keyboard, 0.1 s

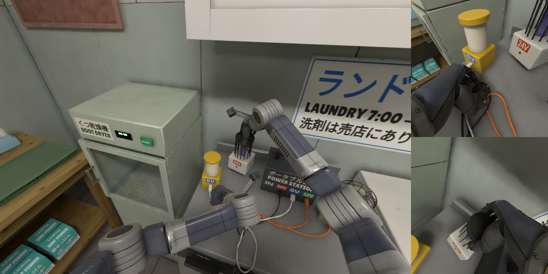R 156 435 606, -14 99 10, 15 -8 99, 63, tips 15 6 124, 21 85 125, 4 83 125, -13 80 121, -28 81 109. L 88 593 432, 32 87 37, 77 -1 -64, 2, tips 20 -34 107, 19 -57 107, 6 -45 62, -10 -43 55, -22 -42 51. Base. Camera 1463, 0 57 82, 100 0 0

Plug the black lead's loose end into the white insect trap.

R> a1 f1 s22 e1 x15 L> x2
